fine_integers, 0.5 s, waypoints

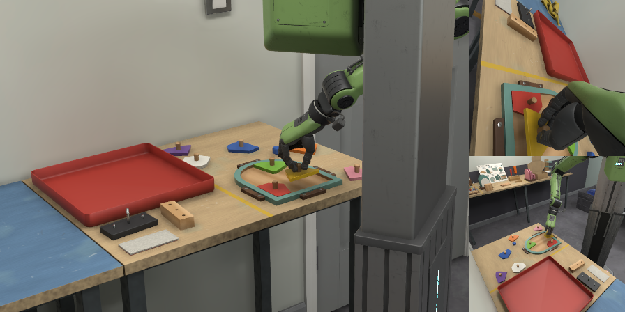R 243 -373 66, 5 -29 -96, 95 30 -4, 7, tips 16 36 125, 24 58 126, 7 59 125, -10 41 61. Base. Camera -421 1236 727, 43 -83 -34, -89 -45 -4
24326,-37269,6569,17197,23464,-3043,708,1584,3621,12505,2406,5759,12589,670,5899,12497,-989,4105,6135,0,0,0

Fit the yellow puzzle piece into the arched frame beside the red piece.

24163,-37085,4898,16972,23377,-2942,0,1688,4119,12384,2366,5463,12498,655,5759,12489,-990,4107,6125,-5,0,2
